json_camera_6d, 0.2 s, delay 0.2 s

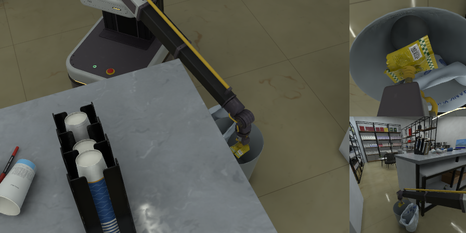R 302 132 2092, 2 63 78, -90 35 -26, 0. Camera 2021, -2 -63 -78
{"arm": {"position": [0.302, 0.132, 2.092], "rotation": [0.437, 0.693, -0.574, -0.899, 0.350, -0.261], "gripper": 0.000}}

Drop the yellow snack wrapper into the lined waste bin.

{"arm": {"position": [0.303, 0.155, 2.121], "rotation": [0.437, 0.694, -0.572, -0.899, 0.351, -0.261], "gripper": 0.000}}
